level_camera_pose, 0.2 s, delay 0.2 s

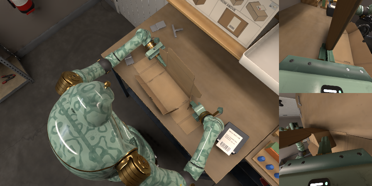R 157 1172 364, -34 57 74, 44 80 -41, 0. L 17 1151 606, 59 38 -71, -77 -1 -64, 3. Base. Camera 1225, -11 93 35, 99 12 0
R539793341466557574544580459000 L504788401559538429423499436003 B500500500

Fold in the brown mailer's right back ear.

R531794352476551583549580465000 L504788401559539429424499435000
